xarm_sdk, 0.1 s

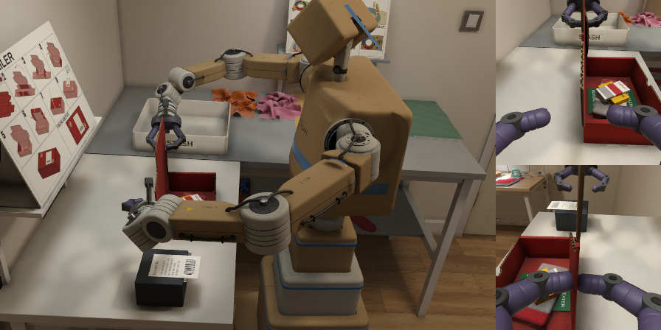R 497 -76 967, -3 94 -34, 100 2 -3, 0, tips 0 -11 129, 0 6 128. L 498 182 967, 4 -94 -34, -100 -6 3, 48, tips 0 32 130, 0 -32 131. Base. Camera 352 1181 1680, -7 -85 -52, -100 5 6
right.set_servo_cartesian([496.6, -76.4, 966.6, -174.8, -69.9, 86.0])
right.set_gripper_position(2)
right.move_thumb(0.0, -11.3, 129.5)
right.move_index(0.0, 5.6, 127.8)
left.set_servo_cartesian([498.2, 182.0, 967.4, 174.8, -70.1, -81.9])
left.set_gripper_position(322)
left.move_thumb(0.0, 32.5, 130.0)
left.move_index(0.0, -31.9, 130.8)
base.move(0.0, 0.0, 0.0)

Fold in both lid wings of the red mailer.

right.set_servo_cartesian([496.6, -76.0, 966.5, -174.7, -69.9, 85.9])
right.set_gripper_position(0)
right.move_thumb(0.0, -4.5, 125.5)
right.move_index(0.0, -2.5, 122.7)
left.set_servo_cartesian([514.2, 191.2, 968.7, 174.5, -69.6, -74.4])
left.move_thumb(0.0, 32.8, 130.6)
left.move_index(0.0, -32.7, 130.3)
